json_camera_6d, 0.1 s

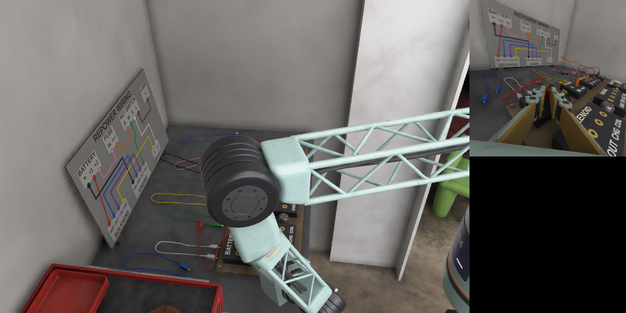R 26 260 1241, -54 -29 79, 82 -38 42, 13. Base. Camera 1027, -6 -79 -61
{"arm": {"position": [0.026, 0.260, 1.241], "rotation": [-0.181, -0.877, -0.445, 0.820, -0.385, 0.424], "gripper": 0.013}, "base": [0.000, 0.000, 0.000]}

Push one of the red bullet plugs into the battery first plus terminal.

{"arm": {"position": [0.026, 0.260, 1.241], "rotation": [-0.182, -0.877, -0.444, 0.820, -0.385, 0.424], "gripper": 0.023}, "base": [0.000, 0.000, 0.000]}
